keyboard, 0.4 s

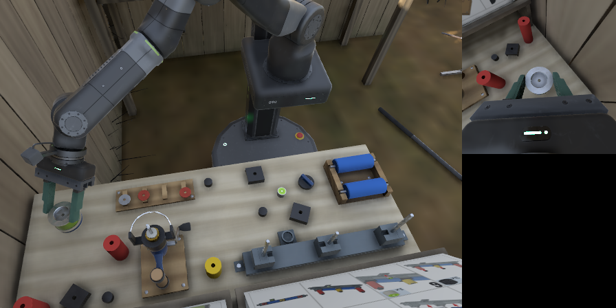R -367 656 282, -22 72 -66, -95 0 32, 56. Camera 750, 1 83 55, 100 -1 0

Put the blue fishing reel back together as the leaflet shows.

> d57 r69 s16 q4 x10
